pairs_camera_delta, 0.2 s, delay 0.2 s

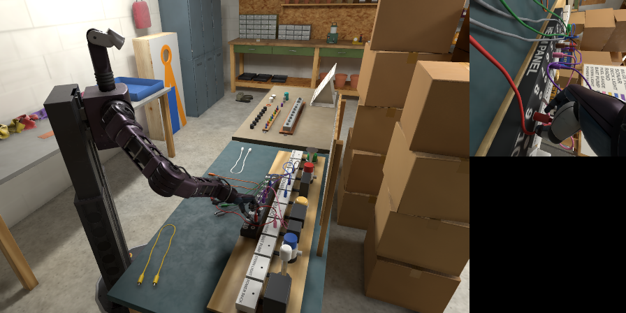R 81 238 1137, 52 84 -17, 76 -36 53, 14, tips 13 21 104, 13 59 105, 5 37 60, -9 34 52, -18 33 49. Base. Camera 838, -2 -87 -50

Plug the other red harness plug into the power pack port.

position x=-1 y=-1 z=+1 grip=+2 thumb thumb_x=+0 thumb_y=-1 thumb_z=+0 index index_x=+0 index_y=+1 index_z=+0 middle middle_x=+0 middle_y=+0 middle_z=+3 ring ring_x=+0 ring_y=-1 ring_z=+3 little little_x=+0 little_y=+0 little_z=+1
